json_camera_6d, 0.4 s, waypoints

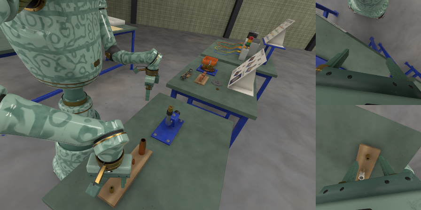R -143 241 486, -15 80 58, -99 -9 -13, 59. L -52 -70 912, -14 80 58, 11 -57 81, 110. Base. Camera 1376, 14 -80 -58
{"right": {"position": [-0.143, 0.241, 0.486], "rotation": [0.053, 0.596, -0.801, -0.988, -0.087, -0.130], "gripper": 0.059}, "left": {"position": [-0.052, -0.070, 0.912], "rotation": [-0.983, -0.182, 0.008, 0.111, -0.569, 0.815], "gripper": 0.110}, "base": [0.000, 0.000, 0.000]}

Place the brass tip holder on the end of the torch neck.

{"right": {"position": [-0.146, 0.264, 0.498], "rotation": [0.036, 0.599, -0.800, -0.989, -0.094, -0.115], "gripper": 0.031}, "left": {"position": [-0.052, -0.069, 0.912], "rotation": [-0.983, -0.182, 0.008, 0.111, -0.569, 0.815], "gripper": 0.110}, "base": [0.000, 0.000, 0.000]}
